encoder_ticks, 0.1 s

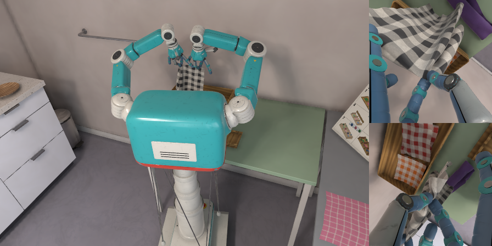R joints 109 38 -60 97 98 -101 -64, 424 -41 365, 28 5 -96, -83 52 -21, 0, tips 0 -5 123, 75 0 122, 0 5 121, -76 0 122. L joints 100 41 -50 96 97 -103 56, 445 70 366, 22 -17 -96, -89 37 -27, 0, tips 0 2 123, 83 0 119, 0 -7 125, -75 0 122. Torso joints 420. Base. Camera -952 -270 1095, 76 19 -62, 18 -98 -9
3287,2483,1366,3157,3166,902,1318,0,0,-5,123,75,0,122,0,5,121,-76,0,122,3181,2520,1477,3145,3147,880,2683,0,0,2,123,83,0,119,0,-7,125,-75,0,122,420,0,0,2048

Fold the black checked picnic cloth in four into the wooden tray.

3290,2481,1366,3159,3167,901,1323,0,0,13,109,76,0,122,0,-19,103,-76,0,122,3180,2524,1480,3153,3149,880,2688,0,0,-19,107,85,0,117,0,24,99,-76,0,122,420,-4,-1,2060
